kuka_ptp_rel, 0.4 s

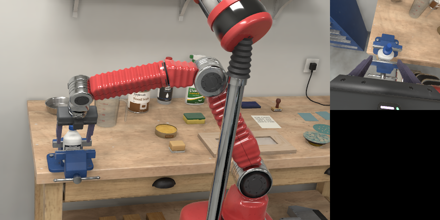R joints -78 24 83 -31 70 88, 283 577 172, 50 -1 -87, 0 -100 1, 92. Camera -1316 816 999, 87 -31 -39, -29 -95 11

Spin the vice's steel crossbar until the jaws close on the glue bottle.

PTP_REL {A1 -4.74, A2 -3.02, A3 4.36, A4 -3.93, A5 -0.68, A6 -2.71}
GRIP(52.1)
